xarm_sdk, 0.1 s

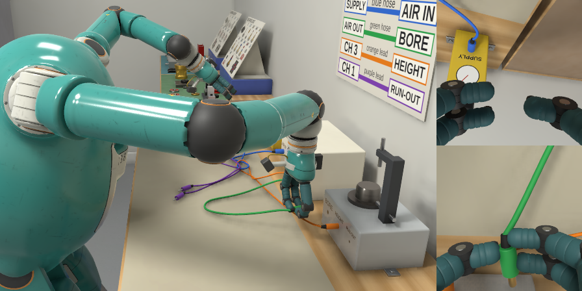R 526 -200 48, 0 2 -100, -7 100 2, 7, tips 0 -15 129, 12 7 131, -12 12 130. L 468 384 172, 70 23 -68, -28 96 4, 23, tips 0 20 129, 12 -20 131, -12 -19 130. Base. Camera 236 -1039 512, 13 93 -34, 99 -13 2
right.set_servo_cartesian([526.1, -199.8, 47.7, 179.1, 0.0, -176.0])
right.set_gripper_position(49)
right.move_thumb(0.0, -15.0, 129.0)
right.move_index(11.5, 6.5, 130.6)
right.move_middle(-11.5, 12.1, 130.1)
left.set_servo_cartesian([467.7, 384.4, 172.2, 176.5, 47.3, -166.2])
left.set_gripper_position(155)
left.move_thumb(0.0, 20.5, 129.4)
left.move_index(11.5, -19.9, 130.8)
left.move_middle(-11.5, -19.4, 130.4)
base.move(0.0, 0.0, 0.0)

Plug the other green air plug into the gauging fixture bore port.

right.set_servo_cartesian([543.7, -201.3, 36.5, 178.9, 0.5, -175.6])
right.set_gripper_position(0)
right.move_thumb(0.0, -3.6, 122.0)
right.move_index(11.5, -3.6, 124.8)
right.move_middle(-11.5, 2.7, 125.2)
left.set_servo_cartesian([467.2, 384.0, 172.8, 176.6, 47.4, -166.2])
left.move_thumb(0.0, 21.1, 129.3)
left.move_index(11.5, -20.0, 130.8)
left.move_middle(-11.5, -19.3, 130.5)
base.move(0.1, 0.0, 0.0)
